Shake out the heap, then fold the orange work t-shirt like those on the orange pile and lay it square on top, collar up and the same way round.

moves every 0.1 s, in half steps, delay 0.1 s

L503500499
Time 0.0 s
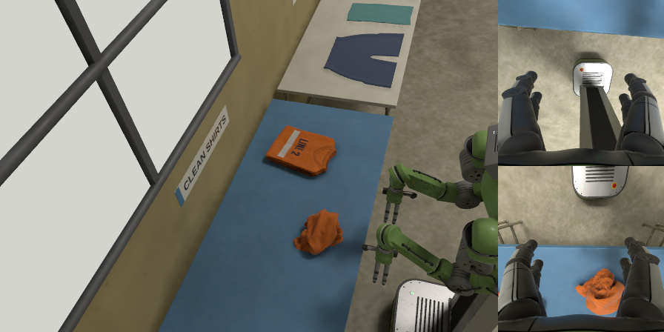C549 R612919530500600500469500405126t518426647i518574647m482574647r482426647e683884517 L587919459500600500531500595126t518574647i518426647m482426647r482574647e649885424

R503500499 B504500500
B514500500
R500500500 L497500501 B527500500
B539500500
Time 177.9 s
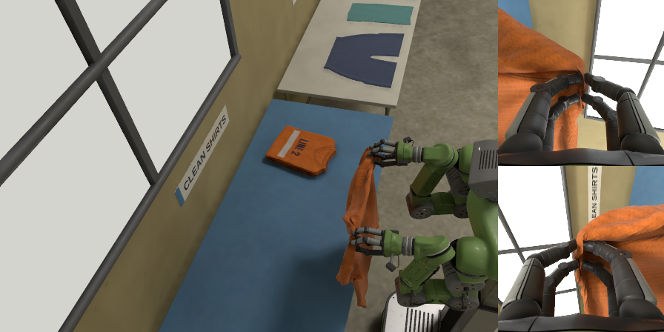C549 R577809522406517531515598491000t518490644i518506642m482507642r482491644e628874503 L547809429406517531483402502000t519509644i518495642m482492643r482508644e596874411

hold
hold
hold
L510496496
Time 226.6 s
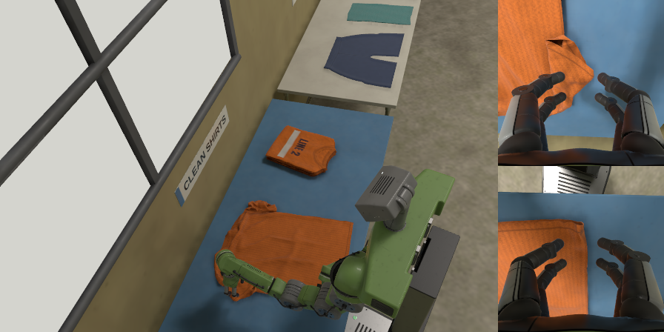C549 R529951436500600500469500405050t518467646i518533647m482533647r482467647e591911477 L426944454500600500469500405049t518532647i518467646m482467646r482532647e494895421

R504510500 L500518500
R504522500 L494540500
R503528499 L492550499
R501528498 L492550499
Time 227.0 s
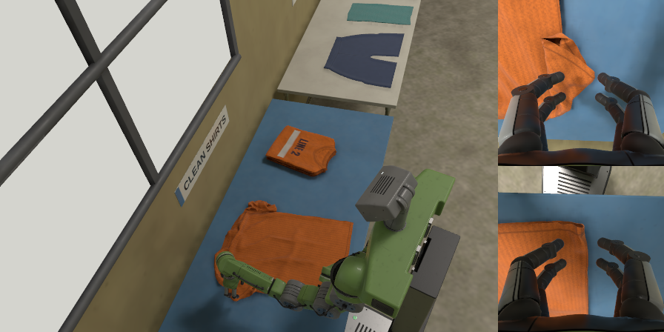C549 R530955436500600500469500405050t518467646i518533647m482533647r482467647e591913477 L425951454500600500469500405049t518533647i518467646m482467646r482532647e493896421

R503528499 L492550499
R504526500 L492548499
R504520500 L496532498
R503516499 L501520498
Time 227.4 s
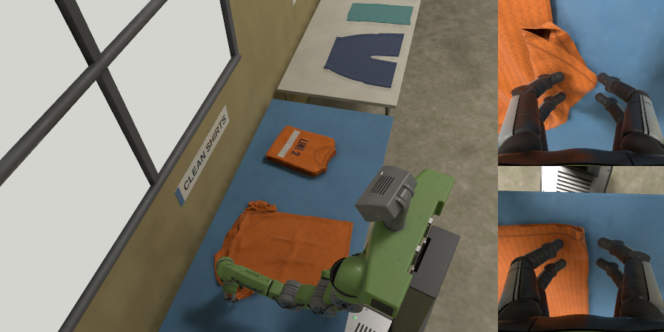C549 R530961436500600500469500405050t518467646i518533647m482533647r482467647e592914478 L423961454500600500469500405049t518533647i518467646m482467646r482532647e492896421

R503516499 L503514499
R502516501 L502512501
R502514501 L504514502
R502512501 L502512501
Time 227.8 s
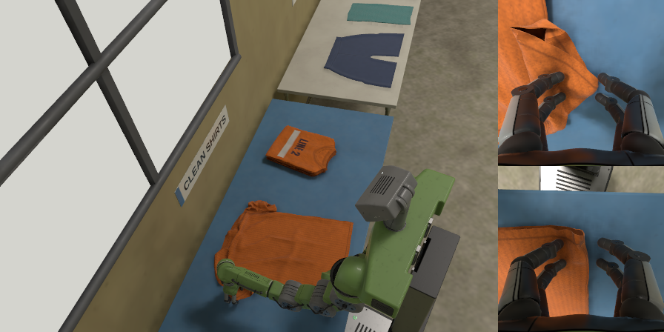C549 R530964435500600500469500405050t518467646i518533647m482533647r482467647e593915478 L423964454500600500469500405049t518533647i518467646m482467646r482532647e492897421

R502508501 L502506501
hold
hold
Rt500502501i500497500m500497500r500502501 Lt500498500i500502501m500502501r500498500
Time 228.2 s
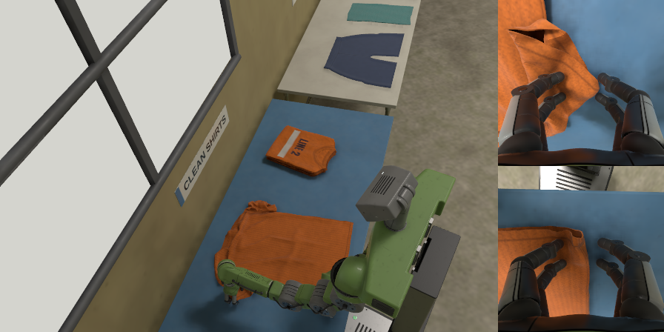C549 R530965435500600500469500405050t518467646i518533647m482533647r482467646e593915478 L423965454500600500469500405049t518533647i518467646m482468646r482532647e492897421

Rt500505499i500492498m500492498r500507499 Lt500493499i500509499m500509499r500491499
Rt500515496i500478494m500478494r500522495 Lt500486496i500519495m500519495r500481495
Rt500524492i500467488m500467488r500534488 Lt500482495i500524493m500524493r500476493
Rt500517495i500478493m500478493r500523493 Lt500489497i500514496m500514496r500485496
Rt500507500i500492499m500492499r500508499 L503498499t500496500i500504500m500504500r500496500
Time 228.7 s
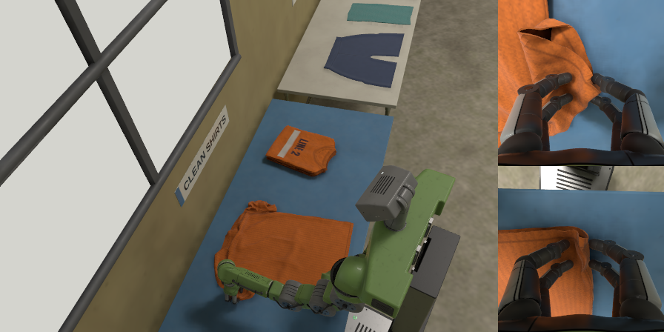C549 R530965436500600500469500405006t518486641i518508639m482509639r482491640e593915478 L423966454500600500469500405014t518517643i518487642m482487642r482513642e492897421

Rt500499503i500504504m500501503r500499503 Lt500500502i500497503m500497503r500503503
Rt500498503i500505504m500503503r500497503 Lt500501502i500496503m500496503r500504503
Ri500505504m500503503 Lt500501502i500496503m500496503r500504503
Rt500495502i500507503m500506503r500494502 Lt500504502i500495502m500495502r500505502
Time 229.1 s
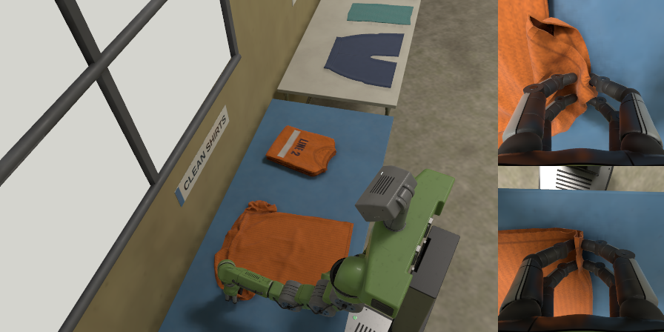C549 R530965435500600500469500405006t518487644i518509642m482510643r482490643e593915478 L423965454500600500469500405014t518516645i518486644m482486644r482514644e492897421

Rt500490502i500513503m500512503r500488503 Lt500508502i500491502m500491502r500509502
Rt500487502i500516502m500515502r500485503 Lt500510501i500488502m500488502r500512501
Rt500488502i500513502m500513502r500486503 Lt500508501i500489502m500489502r500510501
Rt500490502r500488502 Lt500505500i500490501m500490501
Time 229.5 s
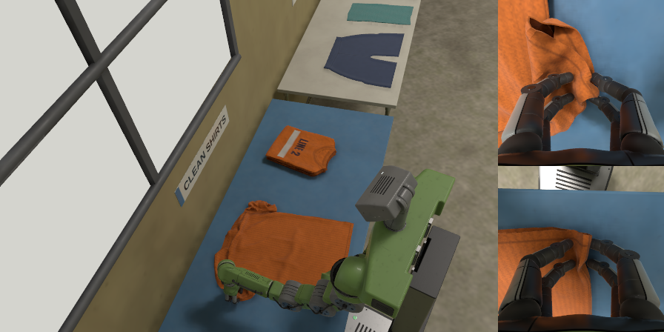C549 R530965435500600500469500405029t518478645i518522646m482522646r482480645e593915478 L423965454500600500469500405030t518524647i518478646m482478646r482523646e492897421

Rt500493502r500490502 Li500492501m500492501
Rt500495501m500501500r500491501 Lm500493501
Rt500496501r500493501 Li500495501
R504504502
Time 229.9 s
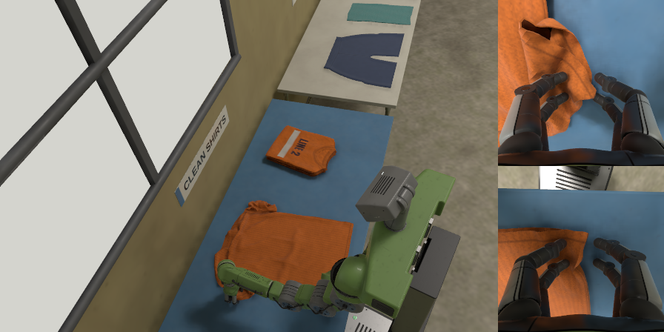C549 R530965435500600500469500405040t518471647i518527647m482527647r482471646e593915478 L423965454500600500469500405040t518528647i518471646m482471646r482527647e492897421

Rt500499500i500499500m500499500r500499501 Li500500501m500500501r500499500
Rt500513497i500483495m500482495r500517496 Lt500492498i500511498m500511498r500489497
Rt500525491i500466486m500466486r500534487 Lt500498500i500502500m500502500r500498500
Rt500533485i500457476m500457476r500544477 Lt500496499i500506499m500506499r500494499
